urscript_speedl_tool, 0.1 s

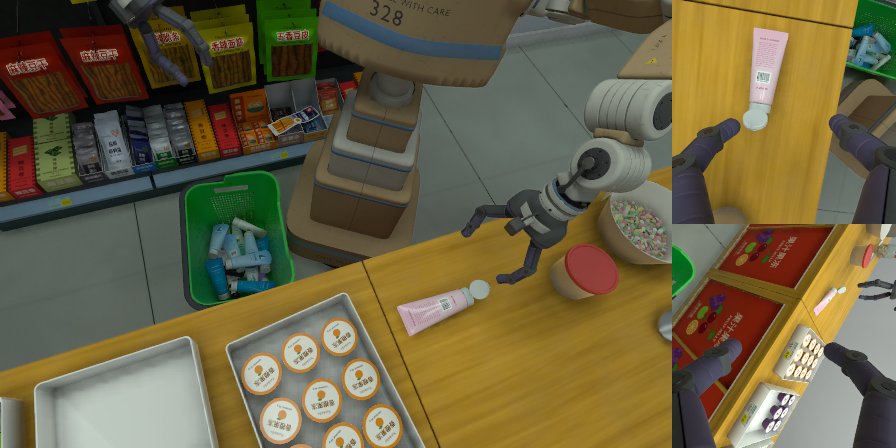R -185 488 538, 65 66 -39, 62 -75 -24, 73, tips 0 -46 146, 0 44 147. L 334 585 265, -26 96 -12, -52 -3 86, 80, tips 0 49 146, 0 -47 147. Camera 1542, 11 88 46, 99 -12 0

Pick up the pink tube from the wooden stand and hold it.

speedl(in_tool([0.005, -0.006, -0.003, -0.70, -0.13, 0.16]), a=5) # right
rq_move(101) # right
set_thumb([0.000, 0.000, 0.000]) # right
set_index([0.000, 0.000, 0.000]) # right
speedl(in_tool([-0.034, -0.155, 0.103, -0.13, 0.21, 0.63]), a=5) # left
rq_move(92) # left
set_thumb([0.000, 0.000, 0.000]) # left
set_index([0.000, 0.000, 0.000]) # left
